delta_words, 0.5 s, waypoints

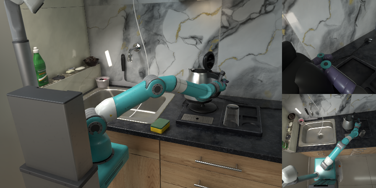R 448 405 1170, 76 -1 65, 63 26 -73, 0, tips 0 0 109, 10 -29 44, -10 -28 44. Camera 594, -2 36 93, 100 5 0

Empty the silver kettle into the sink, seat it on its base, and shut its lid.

R right 19 down 5 near 7 tipleft 1t500498500i500526478m500546477
